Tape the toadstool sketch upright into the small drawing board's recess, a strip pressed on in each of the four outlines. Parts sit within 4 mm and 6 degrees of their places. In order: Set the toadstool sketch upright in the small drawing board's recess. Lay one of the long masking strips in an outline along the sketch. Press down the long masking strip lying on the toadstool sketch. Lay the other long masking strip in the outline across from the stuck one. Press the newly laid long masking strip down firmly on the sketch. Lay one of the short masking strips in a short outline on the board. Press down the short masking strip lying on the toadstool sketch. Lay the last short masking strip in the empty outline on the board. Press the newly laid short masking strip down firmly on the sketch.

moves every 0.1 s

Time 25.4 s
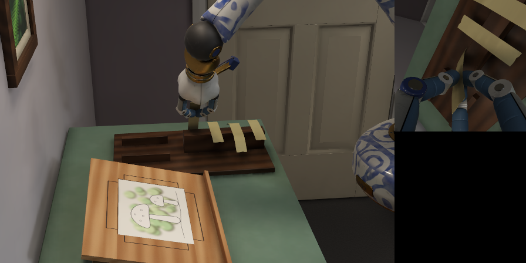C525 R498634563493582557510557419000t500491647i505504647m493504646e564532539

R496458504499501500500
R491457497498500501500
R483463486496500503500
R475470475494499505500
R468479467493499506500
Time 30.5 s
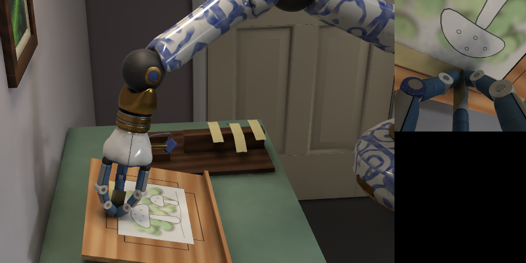C525 R464647481479596481515484403001t500492646i506505648m492505647e543559531

Rt500496501i503501500m498500500
Rt500492500i507503499m495502499
Rt500484501i515507499m489506500
Rt500476501i522510498m483509499
Rt500474503i524511499m487507500
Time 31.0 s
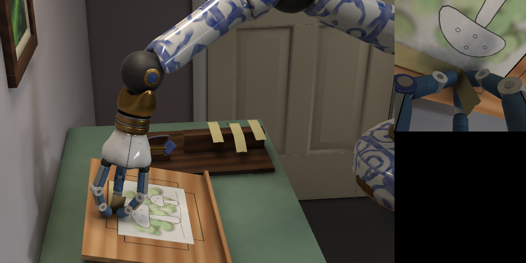C525 R463648480479596481516484403015t500486642i510508644m483510646e543559531

Rt500474504i524510500m490505500
Rt500476506i523509502m498501501
Rt500492505i505502503m501499501
Rt500496504i495498502
Rt500498503i492497501m502499500
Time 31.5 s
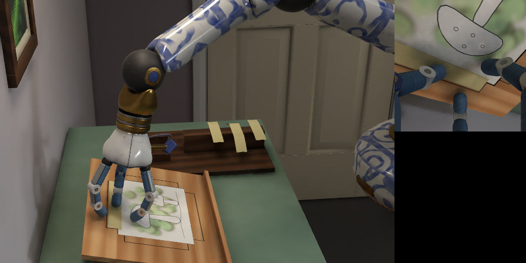C525 R464647480479596481516484403043t500474644i531517646m476514647e543559531

Rt500499503i496499500
Ri496498500
Rt500496502i498499500m503499499
Rt500499501i494496499m507496498
Rt500500501i493496498m507496498
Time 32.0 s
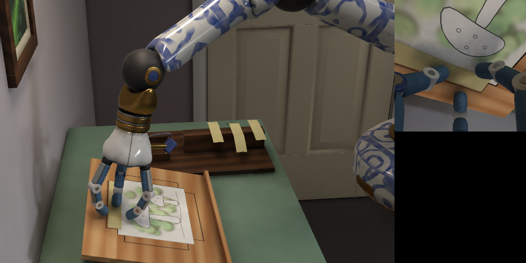C525 R464647480479596481515484402034t500476644i524514646m479512646e543559531

Rm505497498
Rt500496502i502501501m495503501
Rt500495503
Rt500494504
Rt500494504
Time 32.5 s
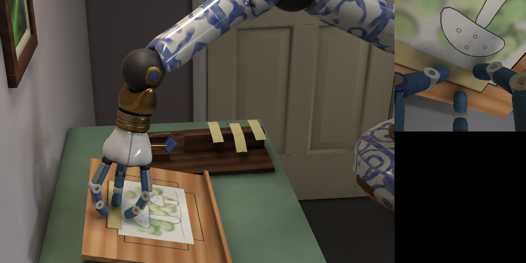C525 R464647480479596481515484402034t500477645i522513646m478513646e543559531

R500505498t500492504i502501501m498501501
R501500497t500491503i501501500
R503495494t500491503i501501500
R505493484t500493502
R505493473t500498500
